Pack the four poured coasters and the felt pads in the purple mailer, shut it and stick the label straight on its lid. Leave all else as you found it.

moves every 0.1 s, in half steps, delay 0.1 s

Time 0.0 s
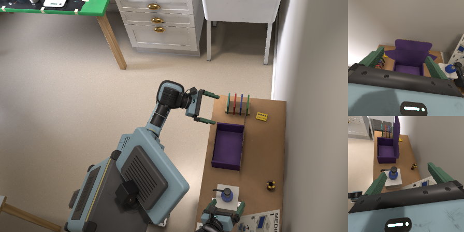C561 R515826328544551574587457477110e463860251 L508819427589544488480512403110e450859476

hold
B500501500
B498504501
B496507501
B495511501
B493515502
B492518503
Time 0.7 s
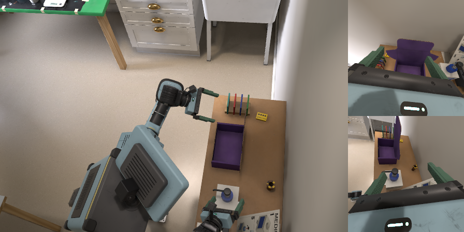C561 R514826332544551574587457478110e463860254 L507819430589544488481512403110e449859480

B490521503
B489524503
B487527504
B486529504
B485532505
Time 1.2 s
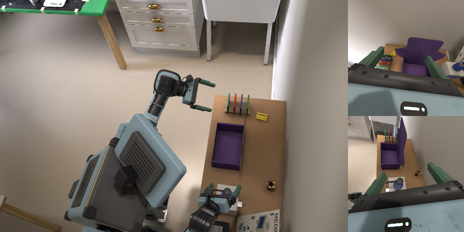C561 R512826346543551574588457479110e462860268 L504819445589544489482512402110e445859493

B484534505
B483535505
B483536505
B483538505
B482539506
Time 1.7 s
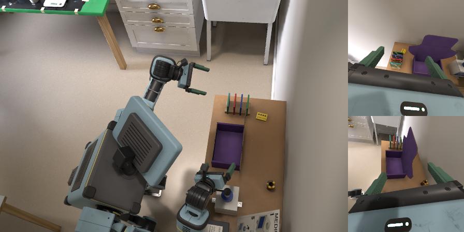C561 R509826369542551575588457480110e460860290 L498819467589544491484512402110e439859515

B481539506
B482538506
B482538505
B482537505
B483536505
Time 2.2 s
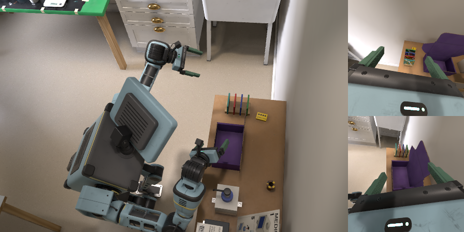C561 R504826395540551576589457482110e457860315 L492819493590544492486512402110e431859539

B484535505
B484533505
B485531505
B487529504
B488527503
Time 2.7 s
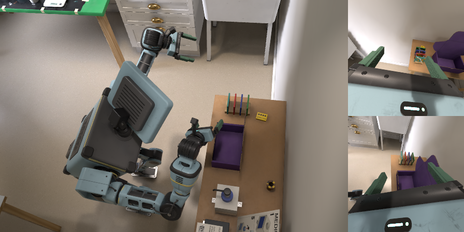C561 R500826418539551577589457484110e454860336 L485820515590544494488512402110e424859560

B489524503
B490520503
B492517503
B494513502
B495510501
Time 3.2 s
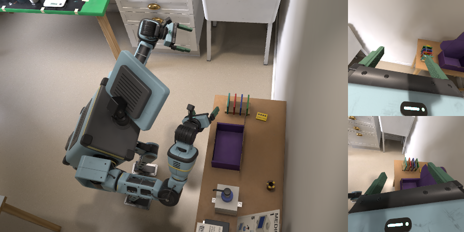C561 R496826432538551577589457485110e452860351 L481819530590544495489512401110e419859574

B497507501
hold
hold
hold
hold
